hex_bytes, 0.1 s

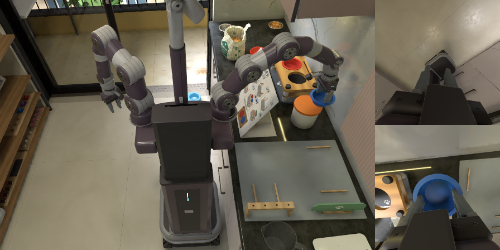R 625 1046 1038, 11 99 0, 12 -1 -99, 71. L -432 1149 1094, 0 100 0, 74 0 67, 36. Base. Camera 1260, -3 77 64, 100 4 0

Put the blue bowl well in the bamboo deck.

8136EB8218228027322A78008008008008008009CC800800800
